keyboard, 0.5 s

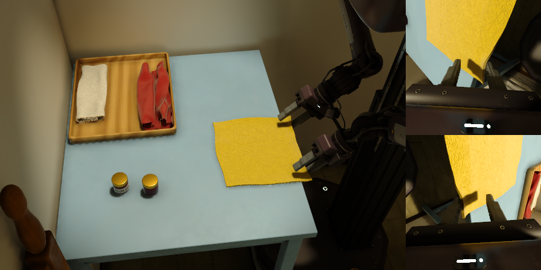R 259 1016 948, -70 71 -9, -70 -71 -8, 46. L 280 1016 766, -66 75 -8, 71 66 26, 46. Base. Camera 1039, 0 75 66, 100 0 0

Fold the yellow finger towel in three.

R> x6 L> a1 s1 x7
